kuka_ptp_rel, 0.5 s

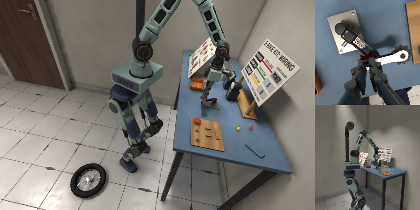R joints -42 25 -27 119 16 40 165, 421 136 102, 0 -1 -100, 35 -94 1, 8. Torso joints 380. Base. Camera 494 -709 662, -31 68 -66, 86 50 11

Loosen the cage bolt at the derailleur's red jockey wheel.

PTP_REL {A1 8.59, A2 -1.40, A3 9.96, A4 -0.10, A5 -6.59, A6 -0.64, A7 -37.71}
GRIP(0.0)
